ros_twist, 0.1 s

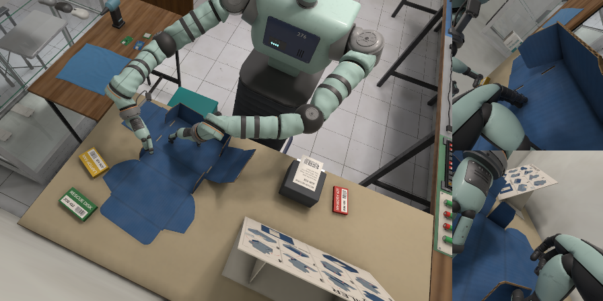R 632 -244 73, 17 23 -96, 52 80 29, 32, tips 12 9 91, 13 69 92, 5 37 62. L 522 -169 13, -4 -4 -100, -31 95 -2, 81, tips 13 7 103, 18 -89 104, 4 -90 105. Base. Camera 929 127 905, -45 -15 -88, -47 88 9

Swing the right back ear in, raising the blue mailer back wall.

right_twist: {linear: {x: -0.007, y: -0.092, z: 0.056}, angular: {x: 0.04, y: 0.00, z: -0.02}}
right_gripper: {position: 0.032}
right_thumb: {thumb_x: 0.000, thumb_y: 0.000, thumb_z: 0.000}
right_index: {index_x: 0.000, index_y: 0.000, index_z: 0.000}
right_middle: {middle_x: 0.000, middle_y: 0.000, middle_z: 0.000}
left_twist: {linear: {x: 0.000, y: 0.000, z: 0.000}, angular: {x: 0.00, y: 0.00, z: 0.00}}
left_gripper: {position: 0.081}
left_thumb: {thumb_x: 0.000, thumb_y: 0.000, thumb_z: 0.000}
left_index: {index_x: 0.000, index_y: 0.000, index_z: 0.000}
left_middle: {middle_x: 0.000, middle_y: 0.000, middle_z: 0.000}
cmd_vel: {linear: {x: 0.000, y: 0.000}, angular: {z: 0.00}}
